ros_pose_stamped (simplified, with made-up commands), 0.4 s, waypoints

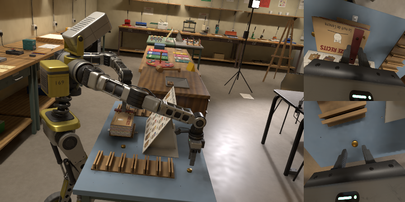R 351 -683 67, 0 0 -100, 62 78 0, 45. L 281 -170 142, 0 0 -100, 63 78 0, 23. Base. Camera -490 -1386 742, 59 73 -35, 80 -59 10
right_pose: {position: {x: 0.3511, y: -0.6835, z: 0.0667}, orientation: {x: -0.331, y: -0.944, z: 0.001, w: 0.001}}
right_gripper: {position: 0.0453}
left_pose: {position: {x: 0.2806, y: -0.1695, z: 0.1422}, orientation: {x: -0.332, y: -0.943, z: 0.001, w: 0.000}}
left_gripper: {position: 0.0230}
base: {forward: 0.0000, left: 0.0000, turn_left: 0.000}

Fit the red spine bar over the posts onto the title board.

right_pose: {position: {x: 0.3514, y: -0.6832, z: 0.0666}, orientation: {x: -0.331, y: -0.944, z: 0.001, w: 0.001}}
left_pose: {position: {x: 0.2927, y: -0.1569, z: 0.1381}, orientation: {x: -0.332, y: -0.943, z: 0.001, w: 0.000}}
left_gripper: {position: 0.0000}
